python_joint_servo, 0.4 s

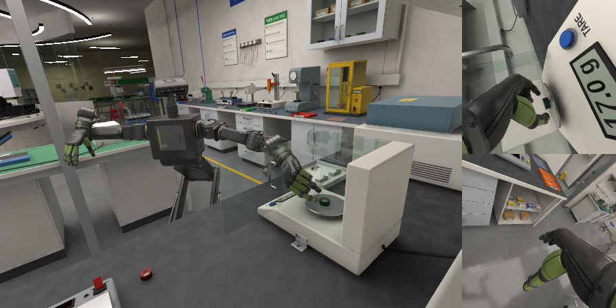R joints 98 78 -64 126 -96 92 -133, 398 -310 978, 0 0 -100, 100 0 0, 96, tips 15 -12 123, 21 106 124, 4 106 125, -13 107 122, -28 104 102. L joints 73 60 -50 52 45 -40 -48, 636 692 933, 30 82 -50, -94 34 -1, 29, tips 15 -16 124, 15 -77 125, 7 -44 74, -10 -41 64, -22 -40 58. Torso joints 261. Camera 1293 571 1292, -93 -18 -32, -17 98 -8
right.servo_j([1.715, 1.354, -1.119, 2.194, -1.677, 1.598, -2.326])
right.gripper.move(0.096)
right.move_thumb(0.015, -0.012, 0.123)
right.move_index(0.021, 0.106, 0.124)
right.move_middle(0.004, 0.106, 0.125)
right.move_ring(-0.013, 0.107, 0.122)
right.move_little(-0.028, 0.104, 0.102)
left.servo_j([1.278, 1.048, -0.877, 0.900, 0.794, -0.693, -0.831])
left.gripper.move(0.029)
left.move_thumb(0.015, -0.016, 0.124)
left.move_index(0.015, -0.077, 0.125)
left.move_middle(0.007, -0.044, 0.074)
left.move_ring(-0.010, -0.041, 0.064)
left.move_little(-0.022, -0.040, 0.058)
torso.move(0.261)

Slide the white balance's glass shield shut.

left.servo_j([1.102, 1.336, -0.844, 1.464, 0.745, -0.816, -0.526])
left.gripper.move(0.028)
left.move_thumb(0.015, -0.018, 0.124)
left.move_index(0.015, -0.075, 0.125)
left.move_ring(-0.010, -0.041, 0.065)
left.move_little(-0.021, -0.040, 0.059)
